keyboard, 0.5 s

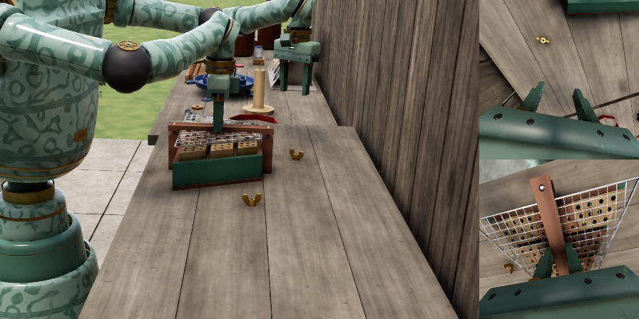R -34 408 1403, 0 100 -1, 2 0 100, 25. L 153 363 1603, 1 100 -1, -79 1 61, 56. Base. Camera 518, 1 33 94, 100 -4 0

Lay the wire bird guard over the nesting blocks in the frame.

R> f8 z11
